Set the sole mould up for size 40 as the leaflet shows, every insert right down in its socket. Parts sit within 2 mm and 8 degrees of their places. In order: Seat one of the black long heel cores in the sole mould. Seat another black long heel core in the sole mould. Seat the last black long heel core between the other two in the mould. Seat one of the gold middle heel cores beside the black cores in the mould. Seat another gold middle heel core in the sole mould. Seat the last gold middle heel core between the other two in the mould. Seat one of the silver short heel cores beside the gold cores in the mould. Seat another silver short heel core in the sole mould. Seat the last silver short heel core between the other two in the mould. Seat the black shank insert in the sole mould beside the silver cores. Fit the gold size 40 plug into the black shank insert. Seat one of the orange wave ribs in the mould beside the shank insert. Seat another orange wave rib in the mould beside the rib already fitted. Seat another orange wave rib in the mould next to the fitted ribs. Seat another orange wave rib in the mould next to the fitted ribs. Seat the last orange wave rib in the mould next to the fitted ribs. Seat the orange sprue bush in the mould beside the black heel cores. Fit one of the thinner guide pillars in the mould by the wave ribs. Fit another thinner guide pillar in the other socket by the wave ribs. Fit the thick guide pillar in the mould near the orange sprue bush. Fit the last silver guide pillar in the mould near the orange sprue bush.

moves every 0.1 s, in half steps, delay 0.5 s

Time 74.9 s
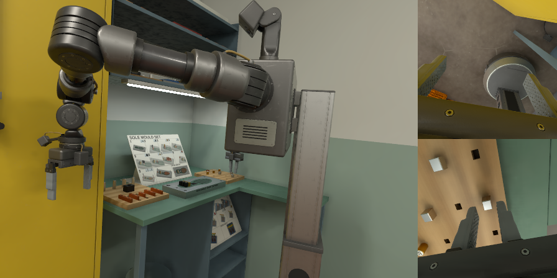C505 R545586676500600500581500442027e580481639 L406560436500600500533500594110e433465387

R502516499
hold
hold
R500498500500500500473
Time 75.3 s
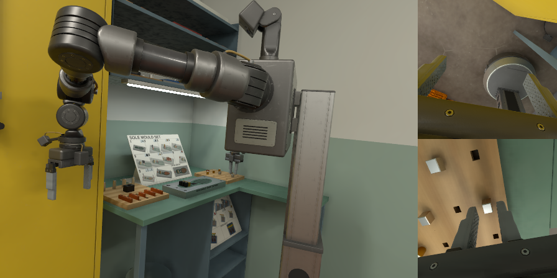C505 R545589676500600500581500442027e579482639 L406560436500600500533500594110e433465387

hold
hold
hold
hold
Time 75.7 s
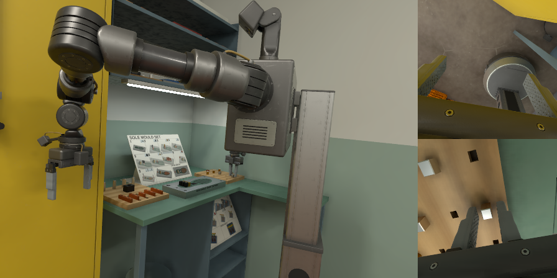C505 R545592676500600500581500442027e577483639 L406560436500600500533500594110e433465387

R500492500
R500482500
R500468500
R499460498
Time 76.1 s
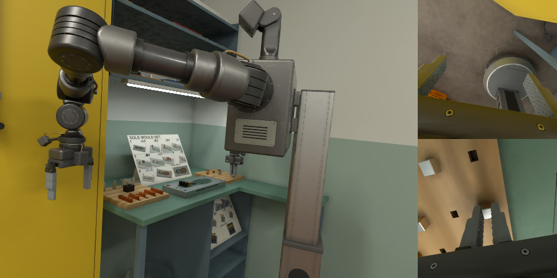C505 R545592676500600500581500442012e577483639 L406560436500600500533500594110e433465387

R491456489
R477456477
R459464455
R439474435
R429486422
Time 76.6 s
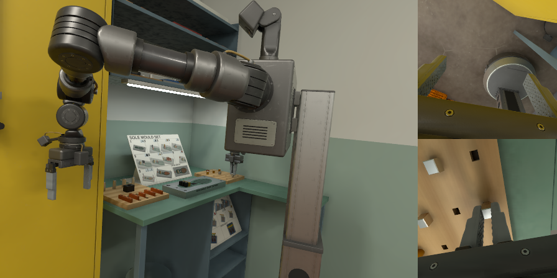C505 R545587676500600500581500442012e580481639 L406560436500600500533500594110e433465387

R427494419
R427500419
R427500421
R427500421
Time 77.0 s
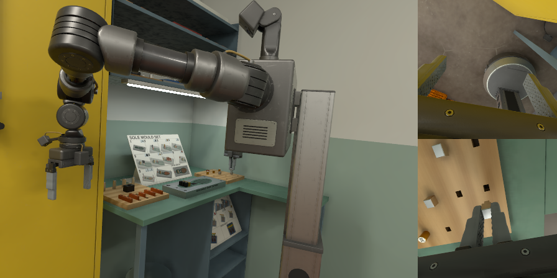C505 R539580670500600500581501442012e582480638 L406560436500600500533500594110e433465387

R427500421
R429500422e430494505
R427498421e423498501
R427498421e421498498
